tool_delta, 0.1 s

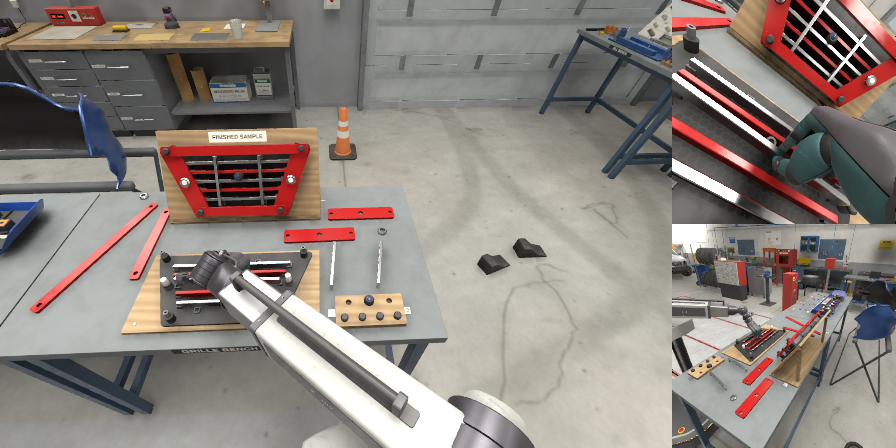R -304 759 486, -5 100 -3, -1 3 100, 0, tips 16 40 122, 16 59 122, 7 32 70, -8 29 64, -17 31 57. Base. Head -3 47. Camera 803, 0 73 68, 100 0 0

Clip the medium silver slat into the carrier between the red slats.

R500500500499500499500t503514494i502488497m500500501r499501499l501500501 B500500500
